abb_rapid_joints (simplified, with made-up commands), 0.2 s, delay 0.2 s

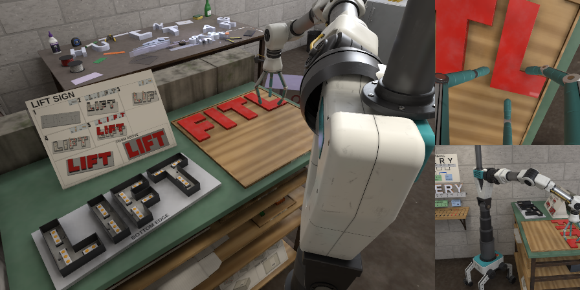R joints 30 102 -81 54 -47 58 -95, 205 -842 903, 0 0 -100, -81 -59 0, 77, tips 0 -45 200, 39 22 199, -39 23 199. Torso joints 434. Base. Camera 98 352 1549, 23 -76 -60, -96 -27 -3
MoveAbsJ [30.2,101.6,-80.9,54.4,-47.2,58.3,-94.8], v10, fine, tool0;
g_MoveTo 77.4;
Set_thumb [0.0,-45.3,199.6];
Set_index [38.8,22.4,199.3];
Set_middle [-39.1,22.7,199.3];
Set_torso [433.6];
Set_base [0.0,0.0,0.0];

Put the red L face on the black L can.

MoveAbsJ [29.9,99.9,-82.3,53.4,-46.0,56.7,-95.5], v60, fine, tool0;
g_MoveTo 77.7;
Set_thumb [0.0,-45.6,199.8];
Set_index [38.3,22.1,199.3];
Set_middle [-39.1,22.8,199.3];
Set_base [0.1,0.0,0.0];
